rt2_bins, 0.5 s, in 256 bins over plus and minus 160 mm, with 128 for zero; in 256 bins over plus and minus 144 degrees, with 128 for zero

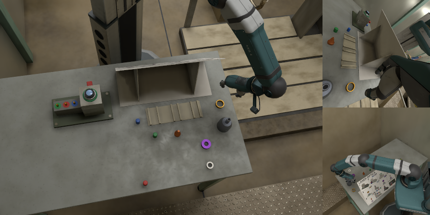R 585 -49 174, -2 15 -99, -99 -12 0, 34, tips 15 13 124, 15 80 125, 6 43 74. Base. Camera 647 -678 1296, -18 32 -93, 75 65 8

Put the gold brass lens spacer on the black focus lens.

0 128 128 114 128 128 128 166 128 128 128 128 128 128 128 128 128 128 128 128
